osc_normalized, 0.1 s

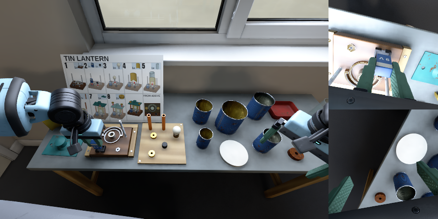R 393 -296 206, 1 1 -100, 70 71 1, 110. L 425 286 91, 2 1 -100, -9 100 1, 25. Base. Head 6 50. Camera 199 8 582, 64 7 -77, 11 -99 0

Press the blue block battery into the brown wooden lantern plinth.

[0.000, 0.000, 0.000, 0.000, 0.000, 0.000, -1.00, 0.007, -0.001, -0.025, -0.008, 0.006, 0.000, 0.99, 0.000, 0.000, 0.000, 0.000, 0.000]
